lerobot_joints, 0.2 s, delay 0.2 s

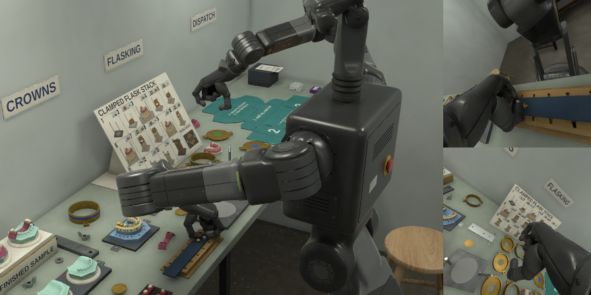R joints 127 53 -118 121 -105 66 -110, 454 -210 301, 0 0 -100, 100 0 0, 28, tips 16 17 107, 16 77 108, 6 43 74, -10 40 66, -21 39 60. L joints 74 18 -104 79 120 -68 -97, 346 9 16, -4 -2 -100, 83 55 -5, 4, tips 17 -33 106, 18 -61 108, 6 -43 74, -10 -41 66, -21 -39 59. Torso joints 382. Base. Camera -383 1159 944, 46 -78 -43, -86 -51 0
{"right_j1.pos": 127.4, "right_j2.pos": 53.4, "right_j3.pos": -118.2, "right_j4.pos": 120.6, "right_j5.pos": -104.9, "right_j6.pos": 66.2, "right_j7.pos": -109.6, "right_grip.pos": 29, "right_thumb_x.pos": 16.0, "right_thumb_y.pos": 17.2, "right_thumb_z.pos": 106.7, "right_index_x.pos": 16.2, "right_index_y.pos": 76.8, "right_index_z.pos": 107.6, "right_middle_x.pos": 6.4, "right_middle_y.pos": 43.4, "right_middle_z.pos": 74.0, "right_ring_x.pos": -9.7, "right_ring_y.pos": 40.4, "right_ring_z.pos": 65.7, "right_little_x.pos": -21.4, "right_little_y.pos": 39.2, "right_little_z.pos": 59.6, "left_j1.pos": 74.0, "left_j2.pos": 18.2, "left_j3.pos": -104.1, "left_j4.pos": 79.5, "left_j5.pos": 120.3, "left_j6.pos": -68.4, "left_j7.pos": -97.4, "left_grip.pos": 4, "left_thumb_x.pos": 17.2, "left_thumb_y.pos": -33.1, "left_thumb_z.pos": 105.9, "left_index_x.pos": 17.9, "left_index_y.pos": -61.4, "left_index_z.pos": 107.8, "left_middle_x.pos": 6.4, "left_middle_y.pos": -43.1, "left_middle_z.pos": 73.7, "left_ring_x.pos": -9.9, "left_ring_y.pos": -40.6, "left_ring_z.pos": 65.7, "left_little_x.pos": -21.1, "left_little_y.pos": -39.1, "left_little_z.pos": 59.4, "t1.pos": 381.5, "forward.pos": 0.0, "left.pos": 0.0, "turn_left.pos": 0.0}

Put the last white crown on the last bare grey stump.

{"right_j1.pos": 127.4, "right_j2.pos": 53.4, "right_j3.pos": -118.2, "right_j4.pos": 120.6, "right_j5.pos": -104.9, "right_j6.pos": 66.2, "right_j7.pos": -109.6, "right_grip.pos": 29, "right_thumb_x.pos": 16.1, "right_thumb_y.pos": 17.3, "right_thumb_z.pos": 106.8, "right_index_x.pos": 15.9, "right_index_y.pos": 77.3, "right_index_z.pos": 107.7, "right_middle_x.pos": 6.4, "right_middle_y.pos": 43.8, "right_middle_z.pos": 73.7, "right_ring_x.pos": -9.8, "right_ring_y.pos": 40.6, "right_ring_z.pos": 65.2, "right_little_x.pos": -21.1, "right_little_y.pos": 39.2, "right_little_z.pos": 59.7, "left_j1.pos": 74.0, "left_j2.pos": 18.2, "left_j3.pos": -104.0, "left_j4.pos": 79.5, "left_j5.pos": 120.3, "left_j6.pos": -68.4, "left_j7.pos": -97.4, "left_grip.pos": 0, "left_thumb_x.pos": 17.2, "left_thumb_y.pos": -37.1, "left_thumb_z.pos": 106.1, "left_index_x.pos": 18.1, "left_index_y.pos": -54.5, "left_index_z.pos": 108.0, "left_middle_x.pos": 6.3, "left_middle_y.pos": -43.2, "left_middle_z.pos": 74.0, "left_ring_x.pos": -10.0, "left_ring_y.pos": -40.7, "left_ring_z.pos": 64.9, "left_little_x.pos": -21.6, "left_little_y.pos": -39.2, "left_little_z.pos": 58.9, "t1.pos": 381.5, "forward.pos": 0.0, "left.pos": -0.1, "turn_left.pos": 0.0}
